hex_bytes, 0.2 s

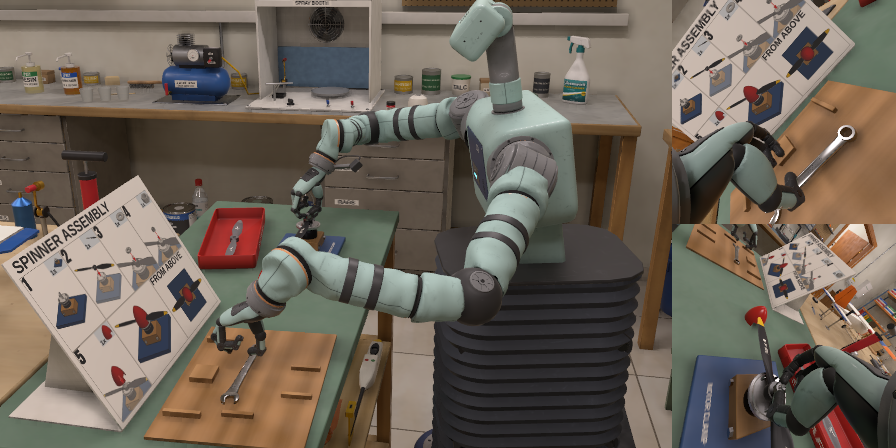R -75 597 1567, 0 100 0, -83 0 -55, 3, tips 15 27 90, 17 49 92, 5 37 55. L -166 638 1036, -1 100 0, 98 1 -20, 14, tips 14 -21 90, 14 -58 92, 5 -37 62. Base. Camera 683, 0 36 93, 100 1 0

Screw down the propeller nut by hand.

7FC7F380280D7FFD16FFF8008008008008008008008077F3800800800800800800D25800800800800800800800800800800800800
